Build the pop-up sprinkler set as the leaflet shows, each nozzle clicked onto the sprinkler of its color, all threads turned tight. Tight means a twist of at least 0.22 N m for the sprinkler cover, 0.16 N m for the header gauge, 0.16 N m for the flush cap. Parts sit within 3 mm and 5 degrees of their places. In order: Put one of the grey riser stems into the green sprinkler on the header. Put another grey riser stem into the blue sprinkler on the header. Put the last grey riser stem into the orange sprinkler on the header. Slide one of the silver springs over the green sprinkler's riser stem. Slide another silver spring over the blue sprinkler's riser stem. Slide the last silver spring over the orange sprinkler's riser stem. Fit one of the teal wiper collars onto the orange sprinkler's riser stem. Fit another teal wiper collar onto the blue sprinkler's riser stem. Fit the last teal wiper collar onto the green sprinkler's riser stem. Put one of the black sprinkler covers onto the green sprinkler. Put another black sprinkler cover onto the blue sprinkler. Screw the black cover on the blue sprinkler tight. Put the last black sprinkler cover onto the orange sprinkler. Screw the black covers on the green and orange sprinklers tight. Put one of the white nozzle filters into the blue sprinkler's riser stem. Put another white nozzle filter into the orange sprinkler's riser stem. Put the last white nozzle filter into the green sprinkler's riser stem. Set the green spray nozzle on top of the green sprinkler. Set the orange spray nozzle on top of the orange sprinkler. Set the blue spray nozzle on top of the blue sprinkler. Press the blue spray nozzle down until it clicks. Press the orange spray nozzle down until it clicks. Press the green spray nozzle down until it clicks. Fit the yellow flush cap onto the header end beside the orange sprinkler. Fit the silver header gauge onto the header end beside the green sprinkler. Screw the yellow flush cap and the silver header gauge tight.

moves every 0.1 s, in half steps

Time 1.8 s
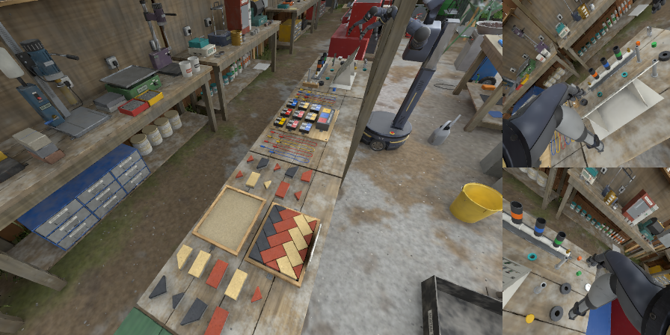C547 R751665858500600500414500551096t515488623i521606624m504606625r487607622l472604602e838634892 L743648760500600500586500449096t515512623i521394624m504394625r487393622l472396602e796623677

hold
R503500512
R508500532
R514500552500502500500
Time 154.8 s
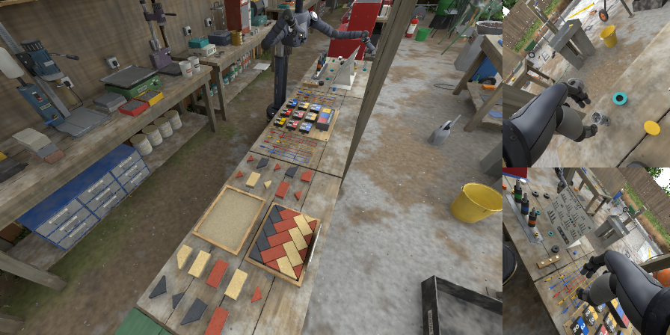C547 R588638721500600501600500507027t515526624i523568626m507568625r490540566l479539559e524646752 L797717848500600500427500568044t515482625i524424625m506424626r490460566l479462559e717677913

L500510500
L503522499
L501532498
L500534500
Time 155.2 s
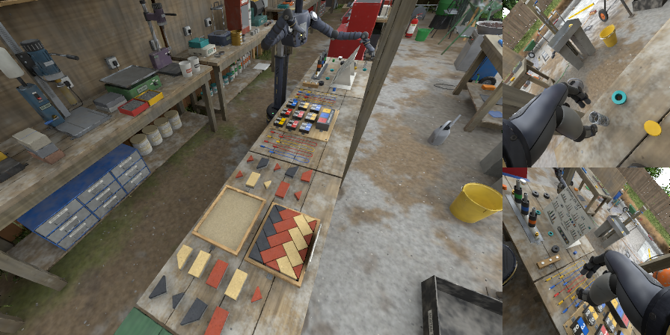C547 R588638721500600501600500507027t515526624i523568626m507568625r490540566l479539559e524646752 L797721848500600500427500568044t515482625i524424625m506424626r490460566l479462559e716678912

L500530500
L500520500t500493500i500504500m500505500
L500512500i500505500
L500506500t500493500m500505500
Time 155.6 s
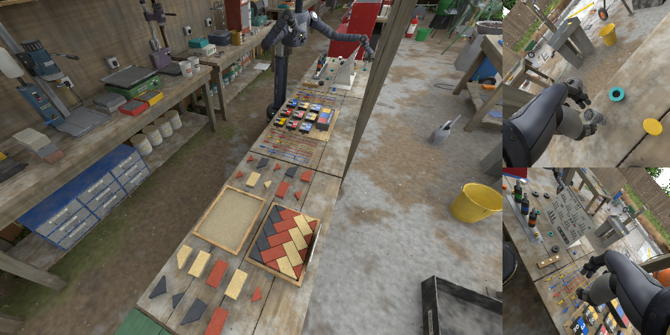C547 R588638721500600501600500507027t515526624i523568626m507568625r490540566l479539559e524646752 L797726848500600500427500568036t515478625i524427625m506427626r490460566l479462559e716679911

Lt500495500i500505500m500506500
Lt500495500i500504500m500505500
Lt500495500i500505500m500506500
Lt500495500i500505500m500506500
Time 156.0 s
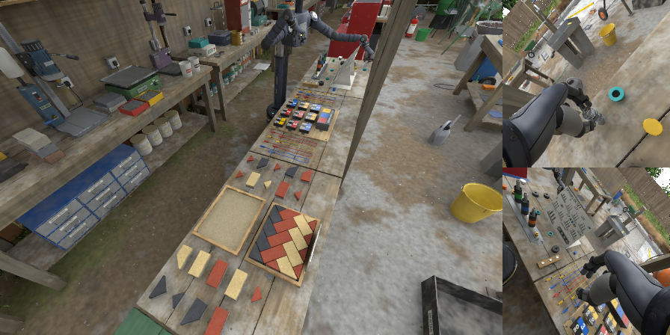C547 R588638721500600501600500507027t515526624i523568626m507568625r490540566l479539559e524646752 L797727848500600500427500568024t515472625i524432625m506433626r490460566l479462559e716679911

L500500500t500500499i500505500m500506500
Lt500497499i499500500m500501499
Lt501490497i499501499m500502498r500500499l500499499
Lt501485496i499503499m500504498r500500497l501500498
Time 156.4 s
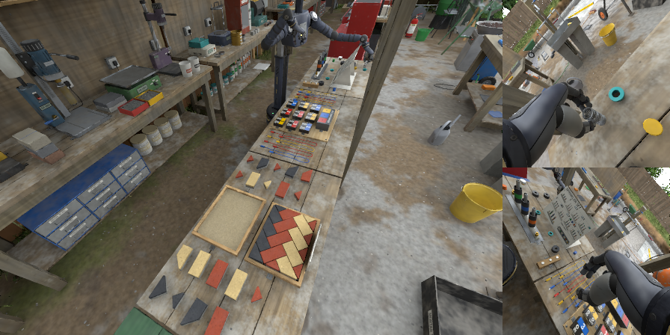C547 R588638721500600501600500507027t515526624i523568626m507568625r490540566l479539559e524646752 L797727848500600500427500568022t515472624i524434625m506435626r490460566l479461559e716679911

Lt501486496i499506498m500506497l501500497
Lt501488497r500500497l501499497
L498496499m500507497r500500497l501500497
L496482500m500506498r500500497l500500498
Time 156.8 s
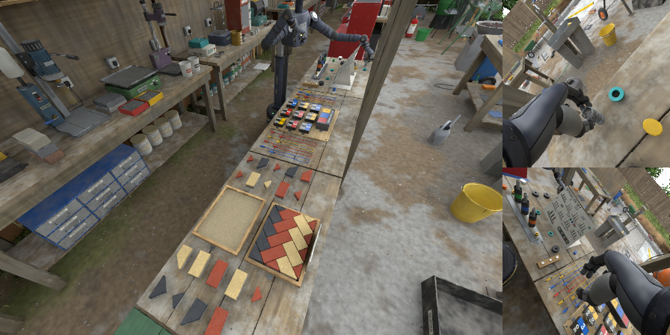C547 R588638721500600501600500507027t515526624i523568626m507568625r490540566l479539559e524646752 L797727847500600500427500568020t515470624i524434625m506435625r490460562l479461555e716679911

L491464500500502500500r500500497l500500498
L470450499500508500500
L446442498500514500500r500499497l500499498
L429440497500518500500
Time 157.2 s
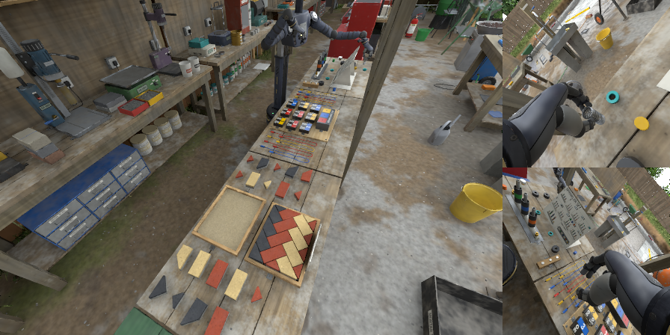C547 R588638721500600501600500507027t515526624i523568626m507568625r490540566l479539559e524646752 L791717847501600500431501572020t515470624i524434625m506435625r490460559l479460553e715679917

L419438494500520500500
L415438494499520502500r499499498l500499499
L413440494501520503500
L411442493501520503500
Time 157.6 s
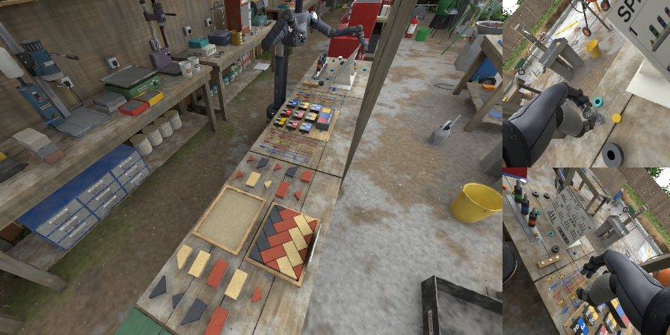C547 R588638721500600501600500507027t515526624i523568626m507568625r490540566l479539559e524646752 L772703846501600500442501582020t515470624i524434625m506435625r490458556l478459551e713677927

L411442493499520502500r500498499l500499499
L411444493499520502500
L410446490501520503500
L407448487501520503500
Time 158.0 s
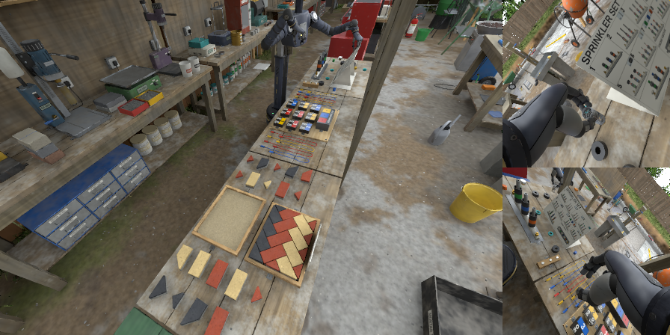C547 R588638721500600501600500507027t515526624i523568626m507568625r490540566l479539559e524646752 L753691844501600500455500589020t515470624i524434625m506435625r490457556l478458550e713675932

L406450484499520502500
L405454481499520502500
L407458478500520500500
L404462474502520501500
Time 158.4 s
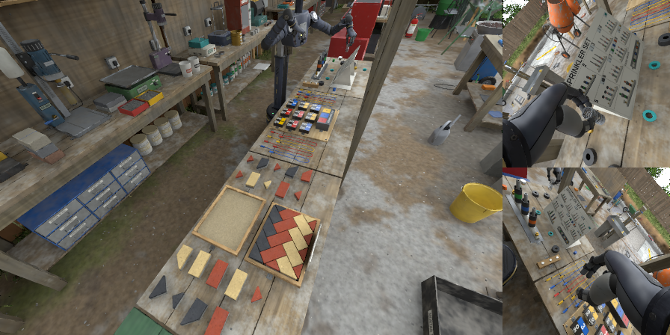C547 R588638721500600501600500507027t515526624i523568626m507568625r490540566l479539559e524646752 L732681840501600500469501595020t515470624i524434625m506435625r490457556l478458550e714673931

L405464472501518503500
L405468468499518502500
L406472466499520502500
L405476462499520502500
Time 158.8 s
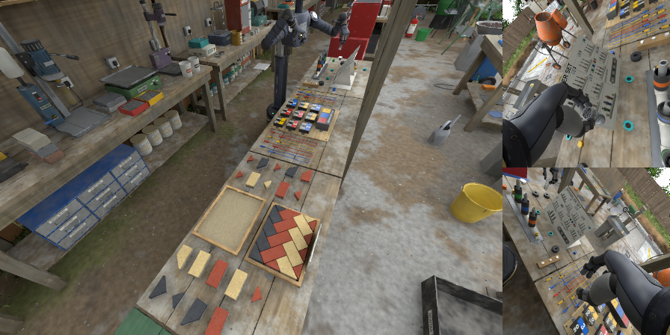C547 R588638721500600501600500507027t515526624i523568626m507568625r490540566l479539559e524646752 L711674833501600500483500599020t515470624i524434625m506435625r490457556l478458550e718674920

L404480459500520500500
L405484457500520500500
L406488455499520502500e506488419
L406492455501518503500e507478422
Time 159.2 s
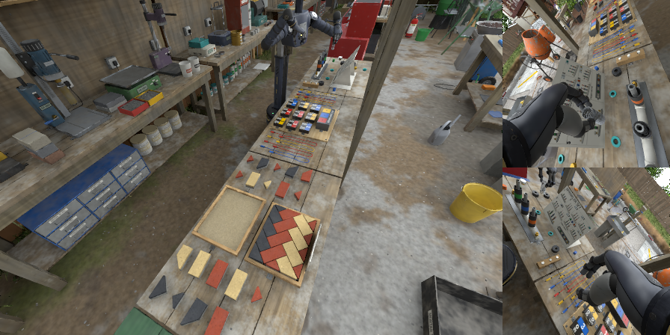C547 R588638721500600501600500507027t515526624i523568626m507568625r490540566l479539559e524646752 L690670824501600500498500600020t515470624i524434625m506435625r490457556l478458550e720673902

L409494459500518500500
L420500464500518500500
L432506467499514502500
L450514475499510502500
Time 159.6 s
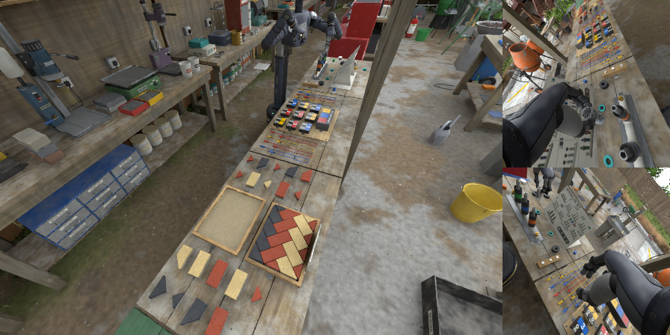C547 R588638721500600501600500507027t515526624i523568626m507568625r490540566l479539559e524646752 L672670815501600500511500599020t515470624i524434625m506435625r490457556l478458550e718671885

L467520485499508502500
L485514495t500488497i500505499
L496504500500502500500
hold
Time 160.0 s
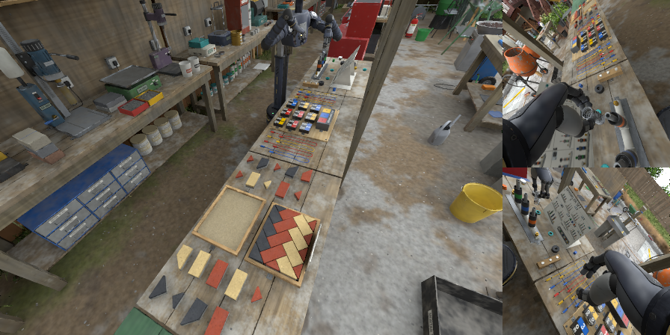C547 R588638721500600501600500507027t515526624i523568626m507568625r490540566l479539559e524646752 L667673813500600500515500599020t515470624i524434625m506435625r490457556l478458550e716673882

hold
L490506498497500501500
L481512498497500503500
L481514498497500503500
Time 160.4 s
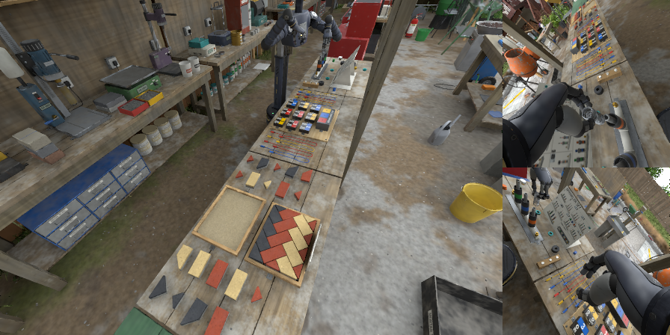C547 R588638721500600501600500507027t515526624i523568626m507568625r490540566l479539559e524646752 L665674813499600499515501599020t514470624i524434625m506435625r490457556l478458550e715674882

L487514499497500503500
L494514499
L499514502
L502514501
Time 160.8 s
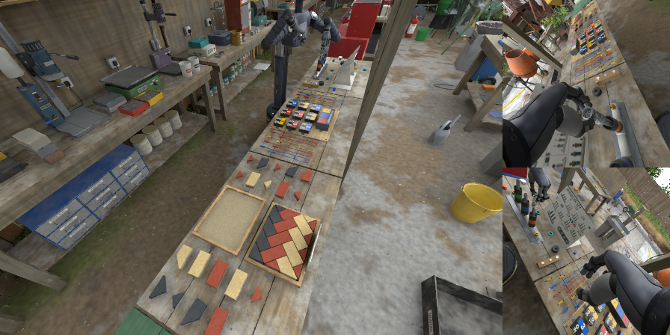C547 R588638721500600501600500507027t515526624i523568626m507568625r490540566l479539559e524646752 L663677812498600498515503599020t514470624i524434625m506435625r490457556l478458550e714677883

L500516500
L497526501
L497536501
L499548502
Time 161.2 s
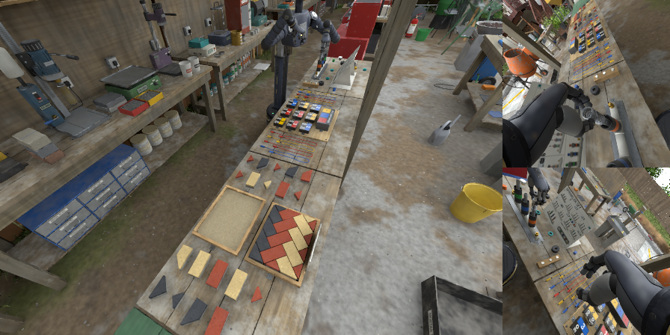C547 R588638721500600501600500507027t515526624i523568626m507568625r490540566l479539559e524646752 L663683812498600498515503599020t514470624i524434625m506435625r490457556l478458550e713680887

L501556503
L500558500
L500558500
L500552500t502488497i499506499
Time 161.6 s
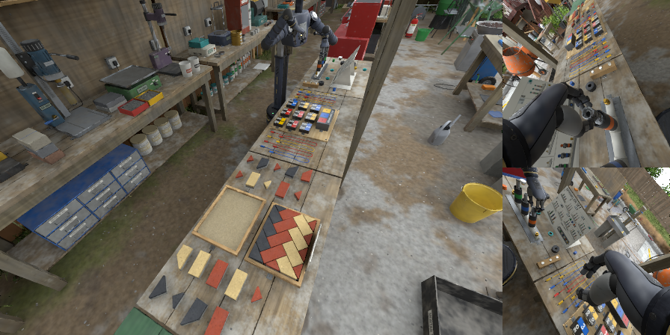C547 R588638721500600501600500507027t515526624i523568626m507568625r490540566l479539559e524646752 L663696813498600498515503599020t514470624i524434625m506435625r490457556l478458550e710686894

L500540500
L500524500
L500512500
hold
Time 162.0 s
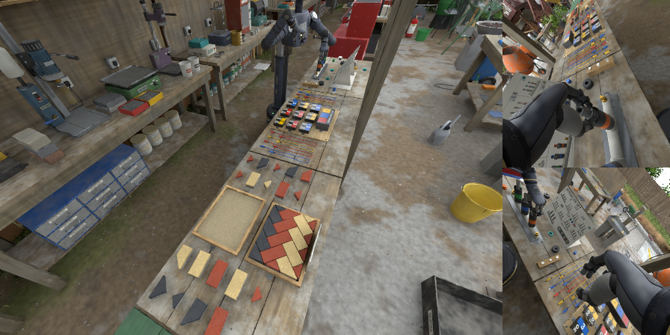C547 R588638721500600501600500507027t515526624i523568626m507568625r490540566l479539559e524646752 L663702812498600498515503599020t515470624i524434625m506435625r490457556l478458550e709689898

hold
hold
Le512486499
Le529464500
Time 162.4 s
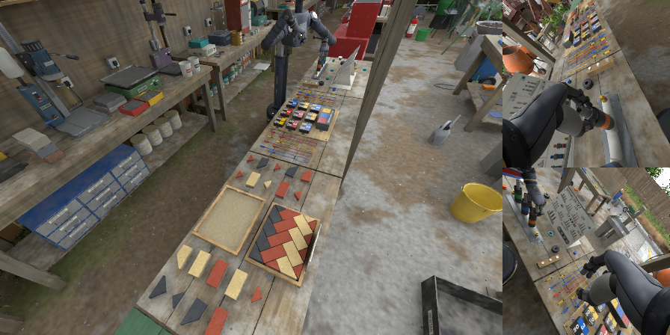C547 R588638721500600501600500507027t515526624i523568626m507568625r490540566l479539559e524646752 L663702812498600498515503599020t515470624i524434625m506435625r490457556l478458550e710688898

Le538446499
Le540440498
Le537440497
Le531440494
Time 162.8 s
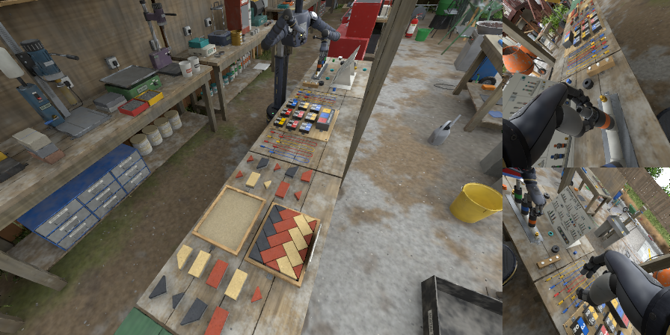C547 R588638721500600501600500508027t515526624i523568626m507568625r490540566l479539559e524646752 L663702812498600498515503599020t515470624i524434625m506435625r490457556l478458550e718675897

Le528440495
hold
Le507484499
hold
